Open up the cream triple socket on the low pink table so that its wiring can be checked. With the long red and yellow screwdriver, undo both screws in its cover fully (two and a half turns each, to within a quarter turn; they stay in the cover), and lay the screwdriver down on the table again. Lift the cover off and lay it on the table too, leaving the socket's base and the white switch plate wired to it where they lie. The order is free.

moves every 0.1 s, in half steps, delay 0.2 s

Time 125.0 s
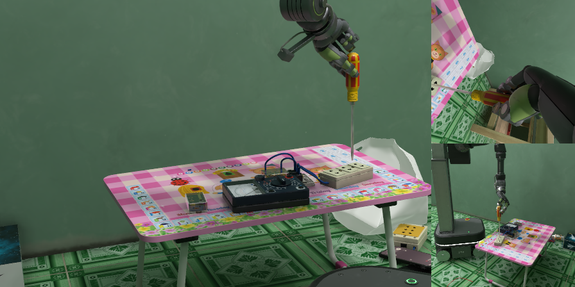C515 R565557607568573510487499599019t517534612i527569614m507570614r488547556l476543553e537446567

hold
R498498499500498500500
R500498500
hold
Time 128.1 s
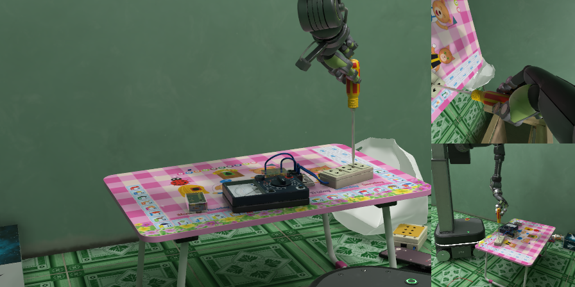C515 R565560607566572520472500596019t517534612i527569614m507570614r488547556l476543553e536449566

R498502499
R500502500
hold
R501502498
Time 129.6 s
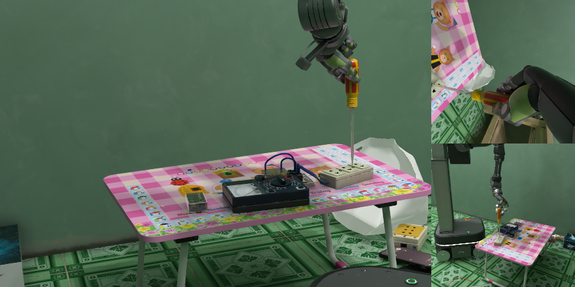C515 R565560607566572520471500596019t517534612i527569614m507570614r488547556l476543553e536449566

hold
hold
hold
R504500505496498502500
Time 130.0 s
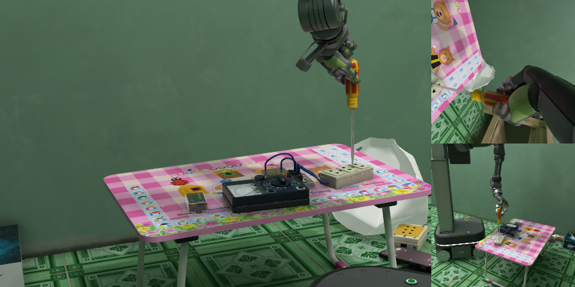C515 R565560607566572520471499596019t517534612i526569614m507570614r488547556l476543553e536449566

R506500509493496502500
R507500508495490504500
R503500500499486502500
R499502492504486498500
R495502484508490496500
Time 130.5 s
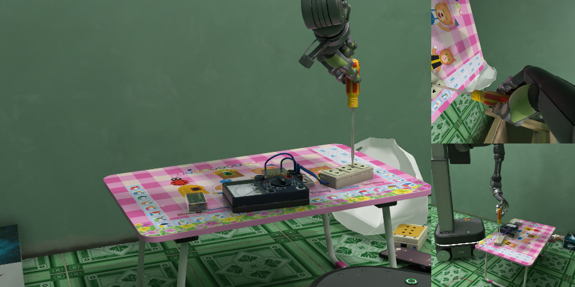C515 R566560609564574521467502594019t517534612i526569614m507570614r488547556l476543553e538448567

R492502481510504497500
R494502485510518497500
R498500499503526500500
R501500508496526502500
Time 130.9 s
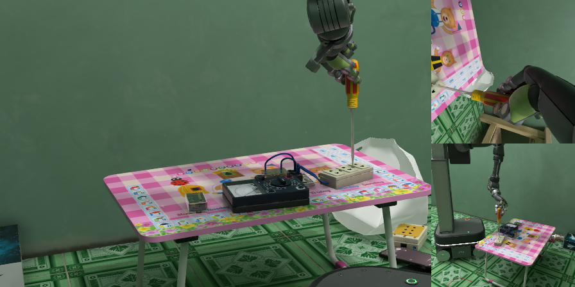C515 R565560606565571526465498594019t517534612i526569614m507570614r488547556l476543553e535451566

R502500511495518504500
hold
hold
hold
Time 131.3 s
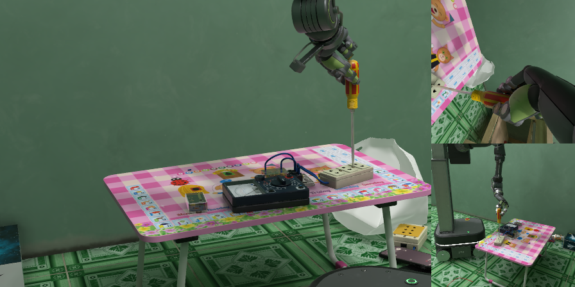C515 R565560607567572515479499598019t516534612i526568614m507570614r488547556l476543553e537449567

R500498497500494500500
R501498496500488500500
hold
R500498497
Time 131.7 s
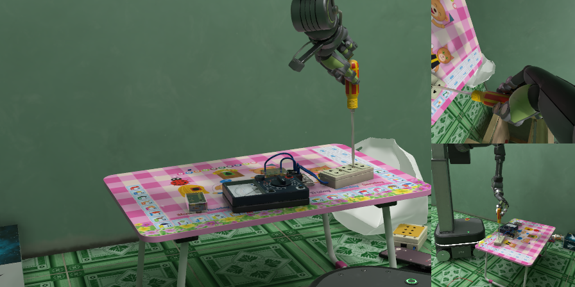C515 R565560607567573517477499597019t517534612i526569614m507570614r488547556l476543553e537449566

R500500497
R500502497
R501504498
R500508500
R500512500
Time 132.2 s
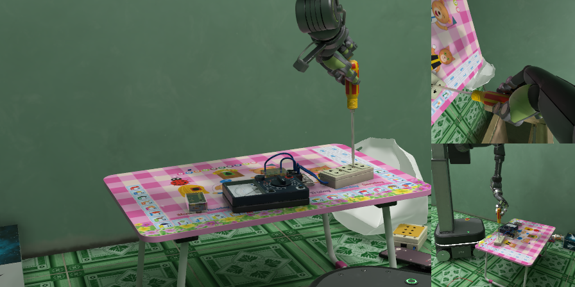C515 R565560607566572519474499597019t517534612i526569614m507570614r488547556l476543553e536450566

R500514497
R501514496
hold
hold
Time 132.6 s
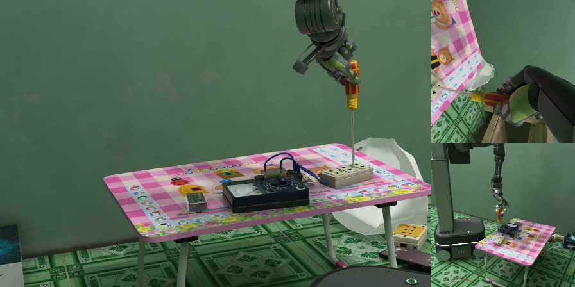C515 R565561607567572519474498597019t515534612i526568614m507570614r488547556l476543553e536450566

R502516497
R502516497497498500500
R504516495496490499500
R505516494496480499500
R505516494497476500500
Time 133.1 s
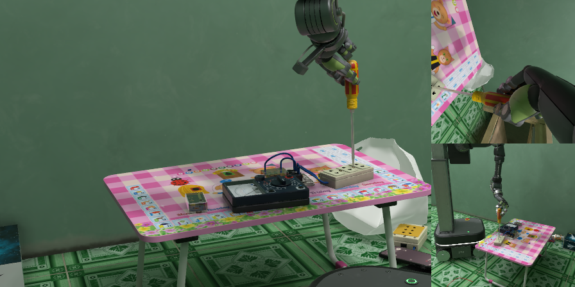C515 R565561607566572521472498596019t515534612i526568614m506570614r488547556l476543553e536451566

R505516494497476500500
hold
hold
hold
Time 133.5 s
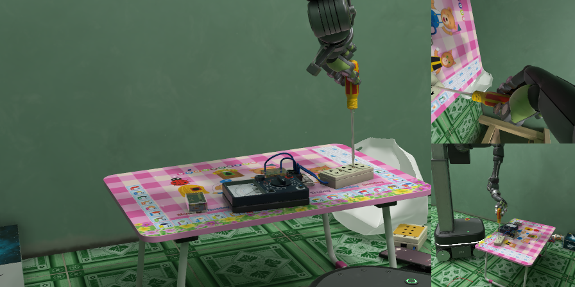C515 R565561607563572530459498591019t515535612i526569614m506570614r488547556l476543553e535452566

R502516497497490500500
R504516495497482500500l499500501
R505516496496478499500
R505516496496478499500
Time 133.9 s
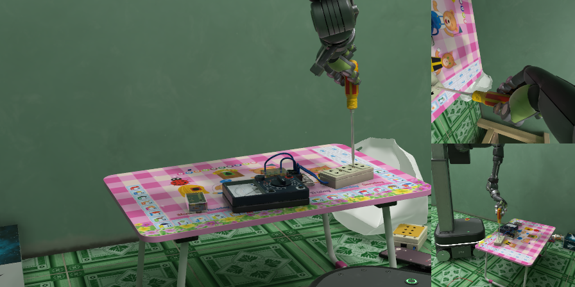C515 R565561607561571534454498589019t516535612i526569614m506570614r488547556l475542553e535452566

R504516495
R504516495497492500500
hold
hold
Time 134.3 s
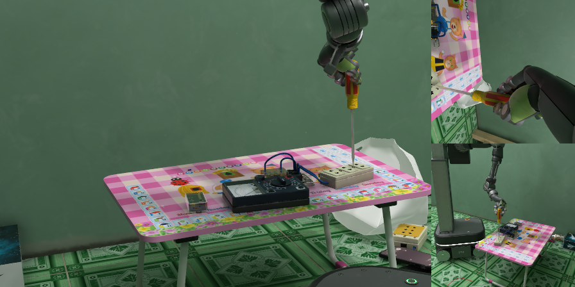C515 R565561606558571539446498584019t516535612i526569614m506571614r488547555l474542554e535453566

R501516498
hold
R501516498497496500500
R502516497497488500500
R505516496496476499500
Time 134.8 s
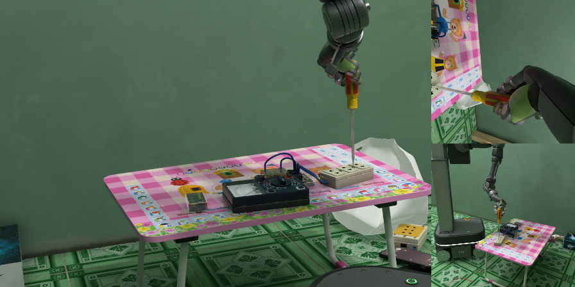C515 R565561606558571539446498584019t515535612i526569614m506571614r488547555l474542554e535453566

R508516496496460499500
R509516494497450500500
R509514494497446500500
R509514494496444499500
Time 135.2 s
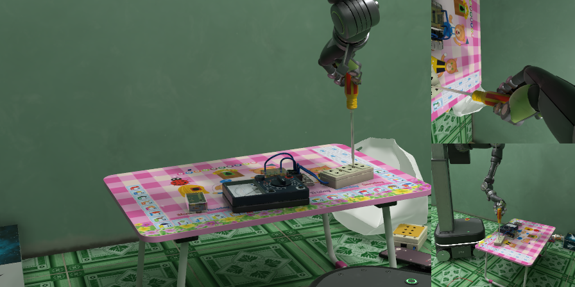C515 R565561606550571549431498572019t516535612i526569614m506571614r488547555l474542554e536456566

R510512497496444499500
R508512499497444500500
R508512499498444499500
R508510499498444499500
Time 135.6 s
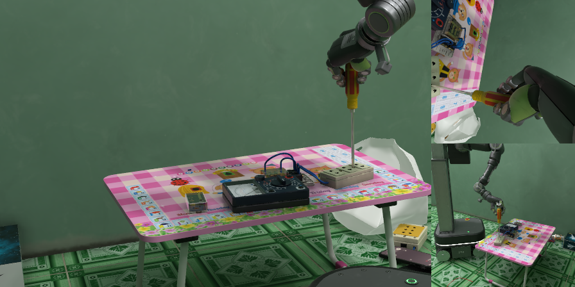C515 R566561606528572564409499542019t516535612i526569614m506571614r488547555l474542554e537464566

R507510500498444499500
R507508500498444499500
R506508499498444499500
R507508500498444499500
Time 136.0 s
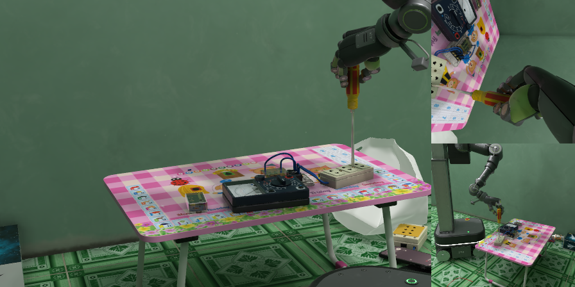C515 R567561606503571570400499505019t516535612i526569614m506571614r488547555l474542554e540473566

R506506502498444499500
R505506504498444499500
R505506504498444499500
R505504504498446499500e544528505
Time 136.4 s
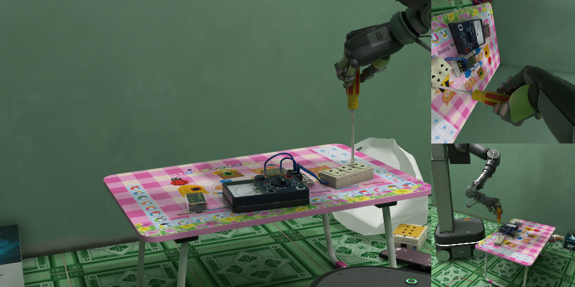C515 R568561606477572566405499467019t516535612i526569614m506571614r488547555l474542554e546481566

R505504504500444500500e548514513
R502506504500448500500e548502519
R502506504500456500500e541496515
R500504503501468498500
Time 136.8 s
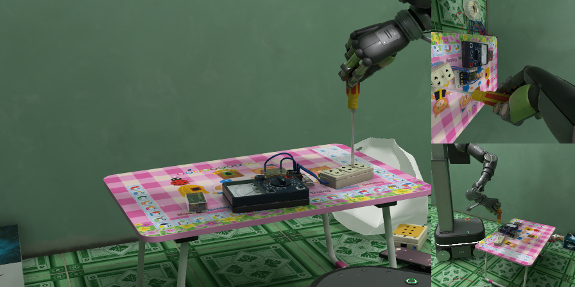C515 R568561607454572552424499435019t516535612i527569614m506571614r488547555l474542554e555484568

R499504502501482498500e518498506
hold
hold
hold
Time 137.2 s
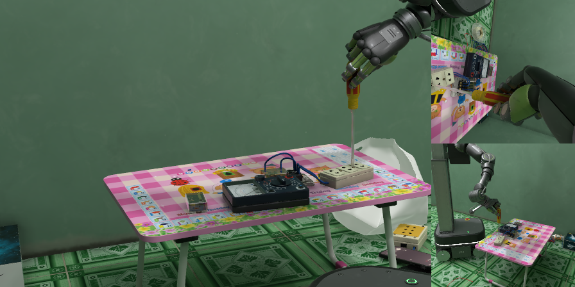C515 R568561607446572543438500422019t516535612i527569614m506571614r488547555l474542554e559483569

R499498502
R499492502e498488506
R497486500e497480510
R498484499500502500500e497478510
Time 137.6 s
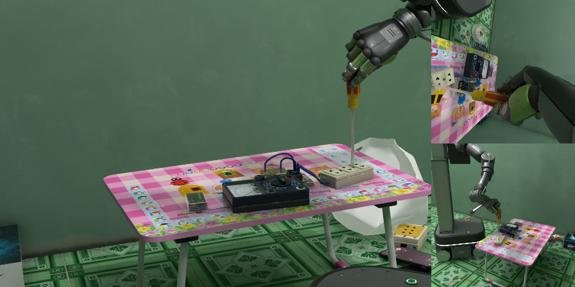C515 R568560607446572543438500422019t517535612i527569614m507570614r488547555l474542554e559483570

R498488496500518500500e493468512
R496496495500538500500e487466510
R493498492500560500500
R492498491500578500500
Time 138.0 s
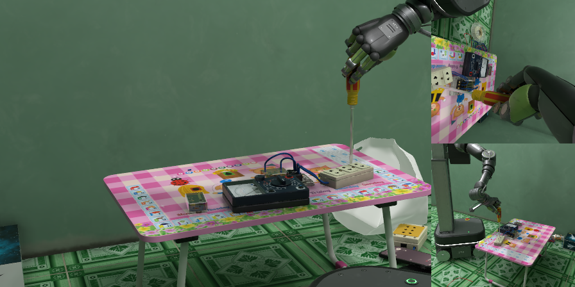C515 R568558607449572547431500427019t517535612i527569614m507570614r488547555l474542554e557476572

R492498491500588500500
R490498493500590500500
R489498494500590500500
R488498496500590500500
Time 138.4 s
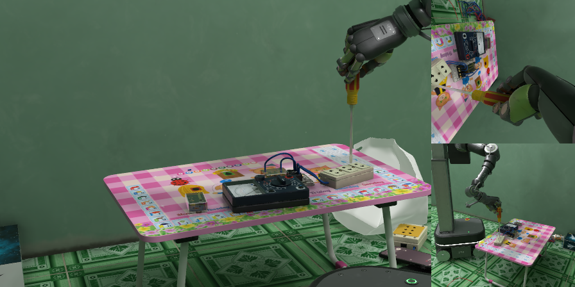C515 R567558607482572567403500474019t517535612i527569614m507570614r488547555l474542554e550466573

R490498497500590500500
R490498500500590500500
R490498503500590500500
R491498506500590500500e506462499
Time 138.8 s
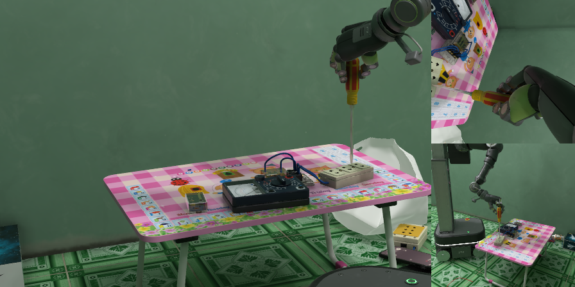C515 R567558606525572564407499537019t517535612i527569614m507570614r488547555l474542554e547453573

R492498507500590500500e506472499
R494498508500590500500e501482498
R493496510501590498500e498496499
R494498511501590498500e505508504
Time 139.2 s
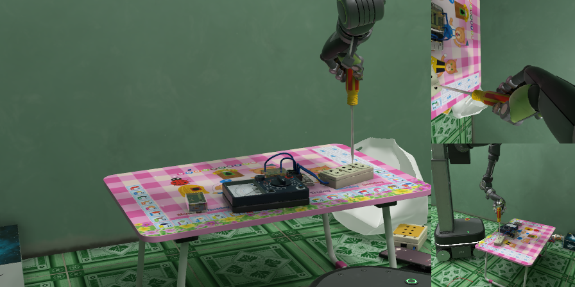C515 R566559606558573536447499585019t517535612i527569614m507570614r488547555l474542554e547447572

R496498512501592498500e516520509
R500498513500590500500
R503498510500590500500
R504498508498588499500
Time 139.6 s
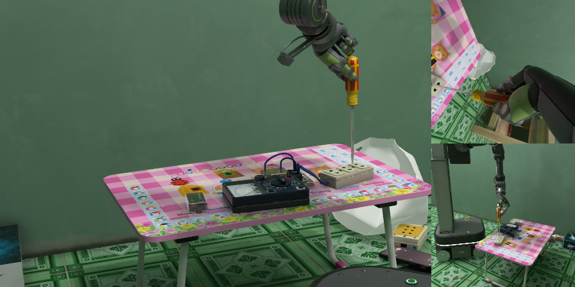C515 R565559607568573494509499600019t517535612i527569614m507570614r488547555l474542554e550450574

R504500505498574499500
R505500504500554500500
R503498502500528500500
R500496500500510500500
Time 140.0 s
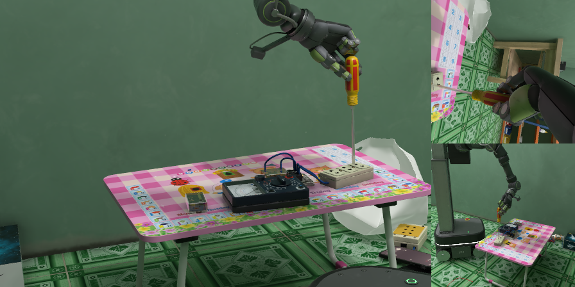C515 R565559608555572458560500580019t517535612i527569614m507570614r488547555l474542554e553458575

hold
hold
hold
R500502503
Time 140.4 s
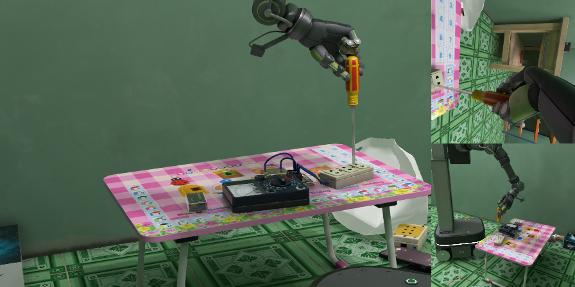C515 R565559608551572454567500574019t517535612i527569614m507570614r488547555l474542554e553459575

R499506504
R499506504
R500504500
R500502500
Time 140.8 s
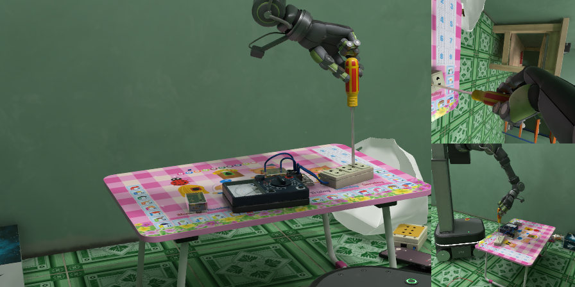C515 R565560609551572454567500575019t517535612i527569614m507570614r488547555l474542554e553461575

R501502498
hold
hold
R507502500502498504500
R513502500500496507500
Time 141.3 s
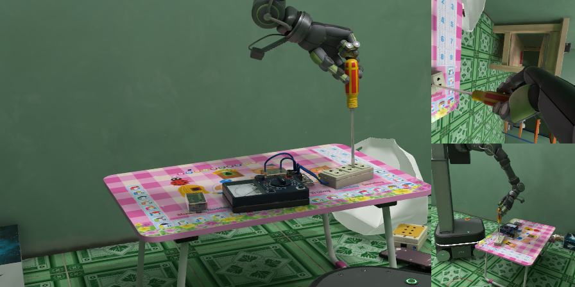C515 R565560609551572454567500575019t517535612i527569614m507570614r488547555l474542554e553462575

R512502497500490507500
R504502495499486504500
R492502494500486497500
R485502496502490491500
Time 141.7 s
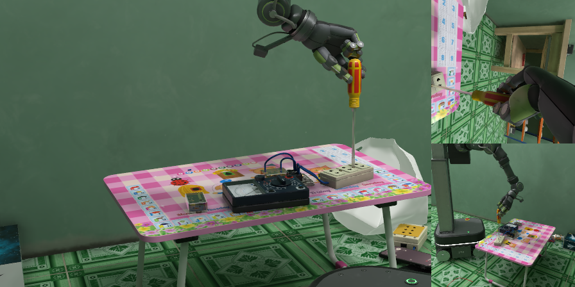C515 R567560609551574456563502578019t516535612i527569614m507570614r488547555l474542554e555458576

R482502497503502490500
R485502496502518491500
R498502499500526497500
R510502503499526504500
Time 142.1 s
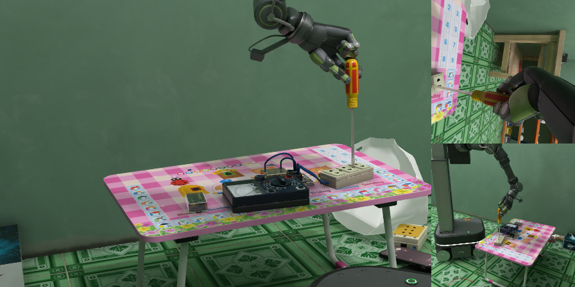C515 R564560609556572458561498579019t517535612i527569614m507570614r488547555l474542554e551462574

R513500502501516506500
hold
hold
R501500498500502500500
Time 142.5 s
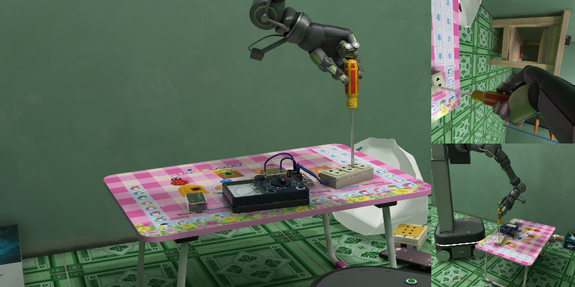C515 R565561609548573451572499570019t516535612i527569614m507571614r488547555l474542554e553464574

hold
hold
R498502496499482502500
R498506493500462500500
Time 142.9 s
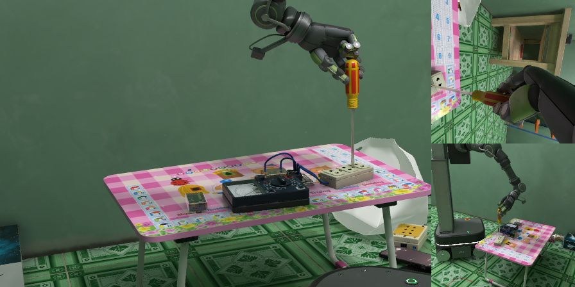C515 R565561609548573451572499569019t516535612i527569614m507571614r488547555l474542554e553464574

R497506490502440501500
R498504486502422501500
R499504484499412502500
R502504484499410502500
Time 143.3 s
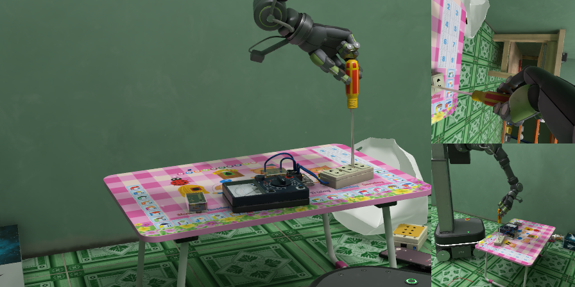C515 R565561609560573468548499588019t516535612i527569614m507571614r488547555l474542554e551456574

R505504486499412502500
R507504488499412502500
R507504488497412500500
R508504486498410499500
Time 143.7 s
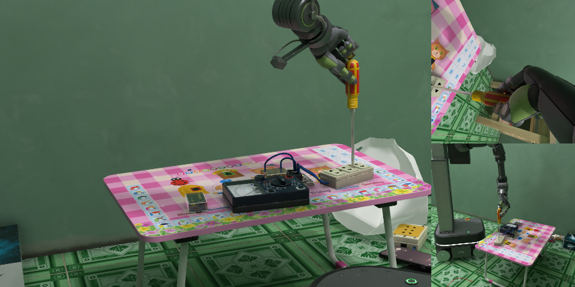C515 R565561608568573509488499599019t516535612i527569614m507571614r488547555l474542554e546449572

R508504486498412499500
R508504489497412500500e506530505
R509504492497412500500e514540508
R512504494498410499500
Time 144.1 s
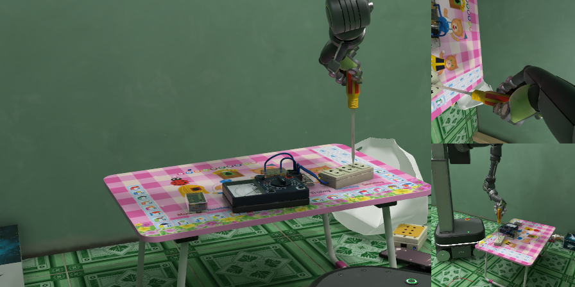C515 R566561607551572546433500574019t516535612i527569614m507571614r488547555l474542554e545452571

R512504494498410499500
R511506496498410499500
R512506497497410500500
R513504500498412499500
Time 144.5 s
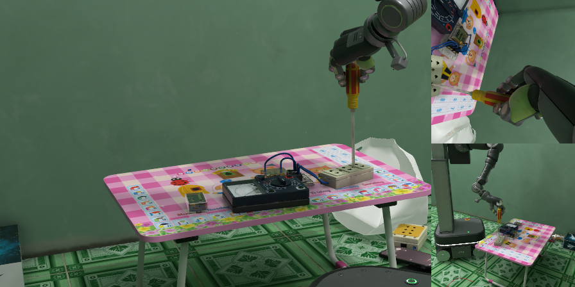C515 R567561607515572567402501521019t516535612i527569614m507571614r488547555l474542554e546462572

R512504501498410499500
R510506503498410499500
R509504504498410499500
R506506505500414497500e552542501
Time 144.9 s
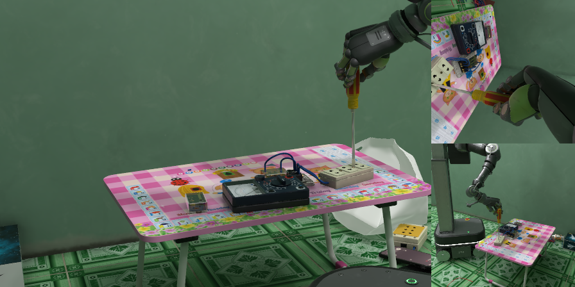C515 R568561607473573563408501460019t516535612i527569614m507571614r488547555l474542554e552475571

R505506506500428497500e550524503
R504504505500446497500e540516503
R503504502500470497500
hold
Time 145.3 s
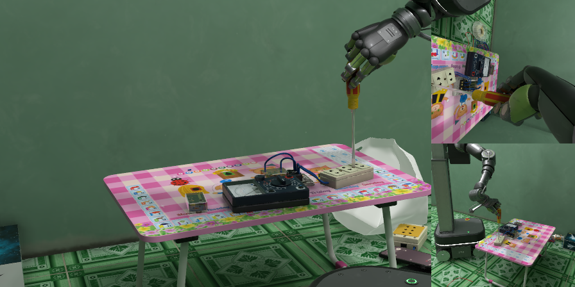C515 R568561607445573540442501418019t516535612i527569614m507571614r488547555l474542554e561480572

hold
hold
R497498500
R497492500e498488506
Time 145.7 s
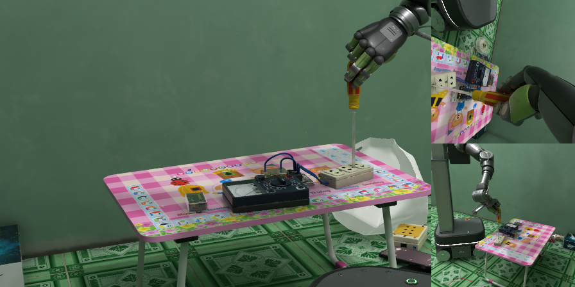C515 R569561607442574535450501414019t516535612i527569614m507570614r488547555l474542554e562481572

R497488500e498480509
R501484498500504500500e498478509
R500488497500518500500e496470509
R498494496500536500500e490464510
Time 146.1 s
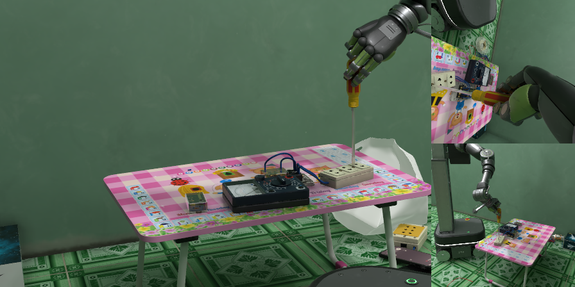C515 R569559608442574535449501414019t517535612i527569614m507570614r488547555l474542554e561478573

R494498491502560501500
R493498490502580501500
R492498491500588500500
R490498493500590500500
